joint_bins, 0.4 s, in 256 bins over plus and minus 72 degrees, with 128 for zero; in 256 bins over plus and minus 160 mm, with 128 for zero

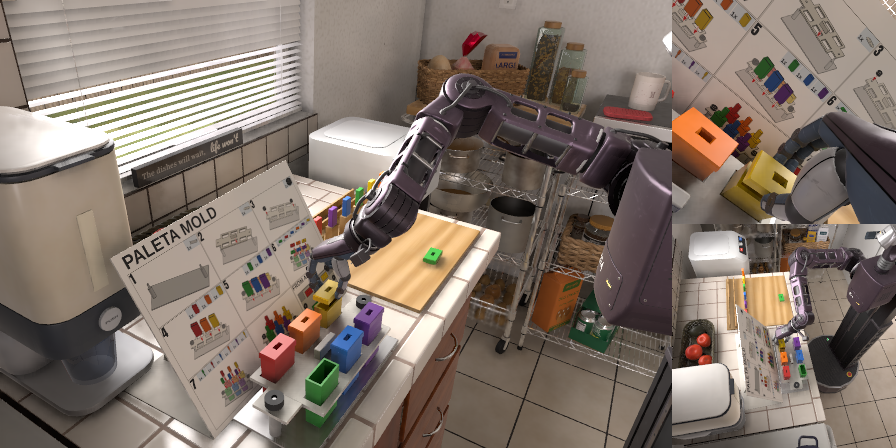R joints 107 8 -118 94 67 -72 110, 544 34 122, 1 1 -100, 96 -27 0, 24, tips 11 20 104, 19 57 105, 5 58 105, -9 36 47, -18 36 43. Torso joints 727. Base. Camera 353 724 643, 22 -85 -48, -96 -27 3

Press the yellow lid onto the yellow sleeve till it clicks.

125 128 127 128 125 129 130 29 128 128 128 128 128 128 128 128 128 128 128 128 128 128 128 128 128 128 128
